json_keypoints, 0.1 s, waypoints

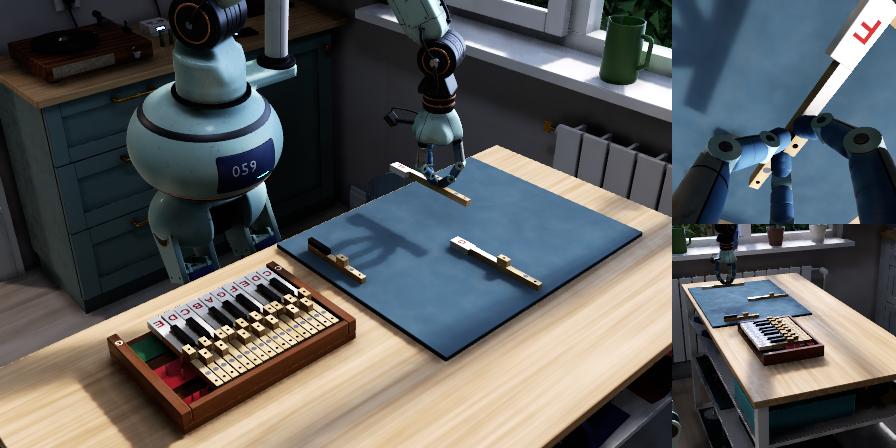R 422 201 106, -1 2 -100, 0 100 2, 10, tips 0 -2 144, 17 7 146, -16 6 146. Base. Camera 1325 -843 837, -64 56 -52, 66 75 -1
{"arm": {"points": [423.2, 199.3, 225.9, 422.0, 186.4, 105.7, 422.0, 216.1, 106.1], "thumb": [0.0, -2.4, 144.0], "index": [17.2, 7.1, 146.0], "middle": [-16.2, 6.3, 146.1]}, "base": [0.0, 0.0, 0.000]}

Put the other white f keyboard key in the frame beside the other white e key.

{"arm": {"points": [425.3, 170.9, 225.9, 425.4, 161.8, 105.8, 425.3, 181.8, 105.9], "thumb": [0.0, -1.1, 143.4], "index": [8.7, 5.0, 142.7], "middle": [-6.3, 4.3, 142.2]}, "base": [-0.6, -0.3, 0.000]}
